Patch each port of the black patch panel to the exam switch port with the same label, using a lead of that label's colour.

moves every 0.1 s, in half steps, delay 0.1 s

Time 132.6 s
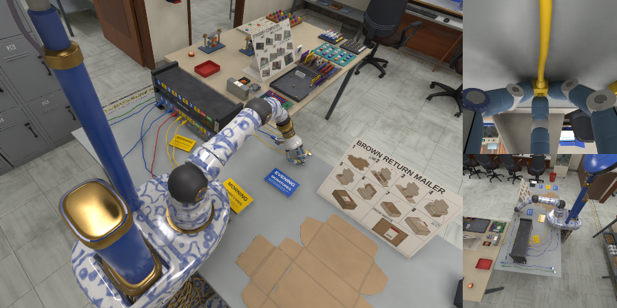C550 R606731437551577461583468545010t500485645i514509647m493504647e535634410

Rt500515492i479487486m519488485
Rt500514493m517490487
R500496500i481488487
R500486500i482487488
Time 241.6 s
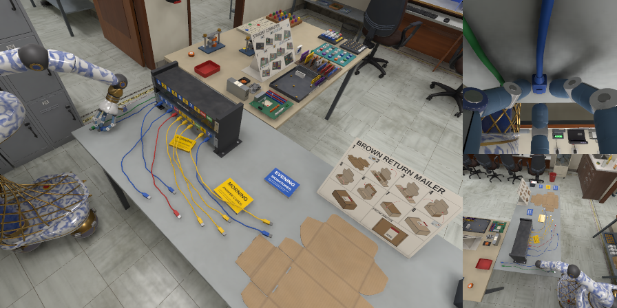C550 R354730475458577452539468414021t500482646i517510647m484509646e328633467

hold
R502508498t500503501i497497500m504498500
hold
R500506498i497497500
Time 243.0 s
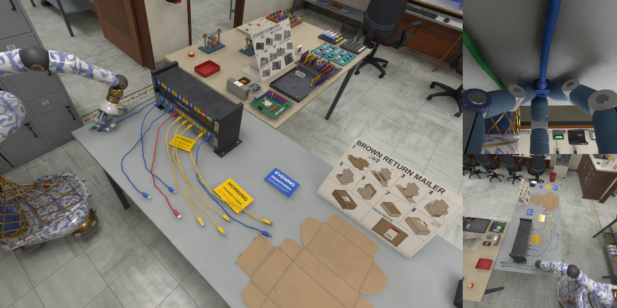C550 R354731475458577452539468414008t500487645i513510645m493503645e328634467

R500488498i492493495m507496496
R498476500t500506497i491493495m507496496e502486486
R498466500t500507497i490493495m508496496e503482482
R500462500t500508496i490492494m509496495
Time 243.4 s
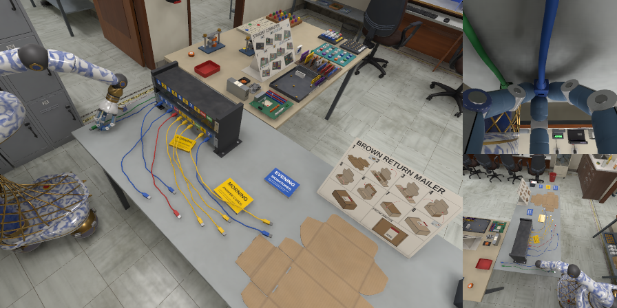C550 R354729475458577452539468414007t500487645i513509645m494503645e328633465

R500464500t500509496i489491493m510495494
R500474500i488491493
hold
hold
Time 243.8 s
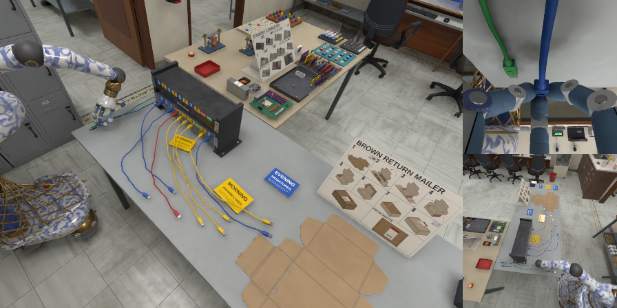C550 R354722475458577452539468414007t500487645i512509645m495502645e328628463

R500500500
hold
R497494493500498500500
R494486483500494500500t500509495i489490493m509495494
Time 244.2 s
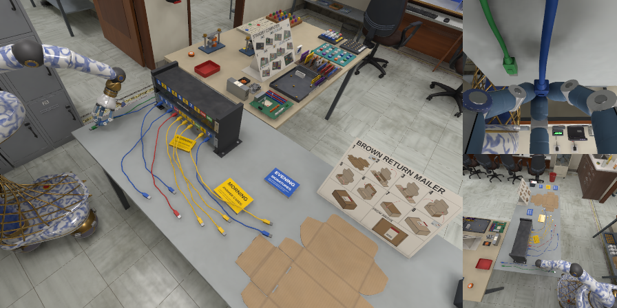C550 R354721475458577452540468414006t500487645i512509645m495502645e328628463

R489476462500484500500
R479470436500472500500
R469472408500462500500t500510495i488489492m510494494
R464480390498454500500t501512494i486488490m512493492
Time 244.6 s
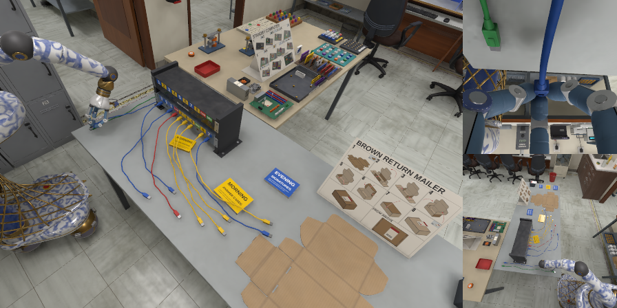C550 R351716464466577446553468421006t500487644i512509645m495502645e325618458

R461488379498450502500t501513493i484487489m513492491
R462490377498448502500t501514492i483486488m514492490
R466490374500448500500t501514492
R473488371500450500500t501514492
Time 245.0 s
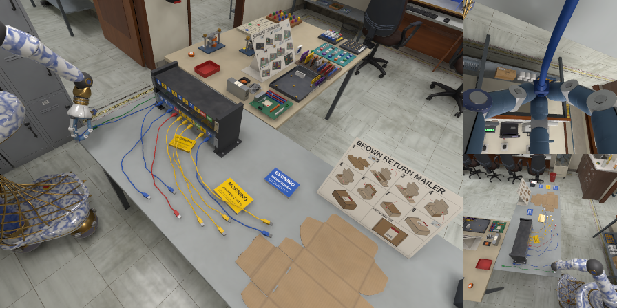C550 R344714438489577437578467447006t500488644i512508645m495502645e318601447

R480486374498454502500
R490484375498456500500
R496484374500456500500
R497482372500456500500
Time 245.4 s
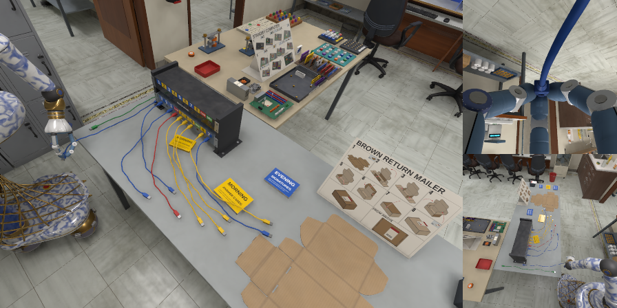C550 R341711410511577437592467477005t500488644i512508645m495502645e307588436

R499480368498456500500e451472434
R499480368498456500500e448480426
R506482380498454500500e448488426
R517486399498454500500t501514492i484485488m513492490
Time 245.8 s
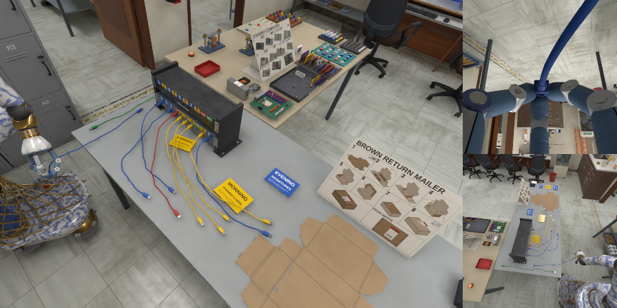C550 R341707382531577444594468508005t500488644i512508645m495502645e297582423

R539490441498456498500
R569498488500456498500
R593502530500458498500
R607506556498458500500
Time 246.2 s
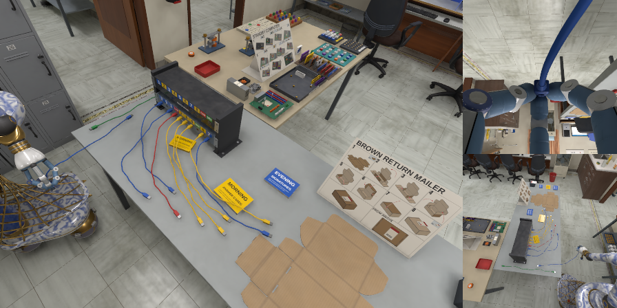C550 R352706374547577457587468538005t500488644i512508645m495502645e291583411

R613508569498458498500t501514492m512492491e535528497
R613510571500458498500e536532491
R613508569500458498500e537534493
R616508574500456498500
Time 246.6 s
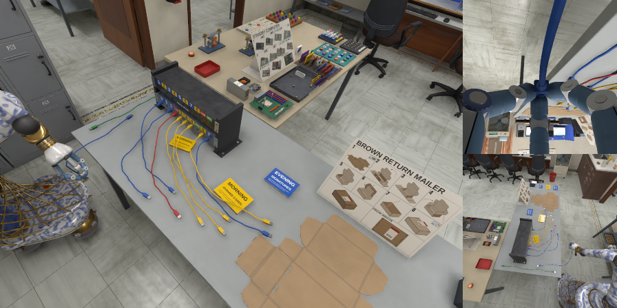C550 R375708388558577473571469563005t500488644i512508645m495502645e298588411

R612506577500456498500
R606504578500456498500t501515492i484484488m511492492
R588496586501458496500
R568488601501456496500
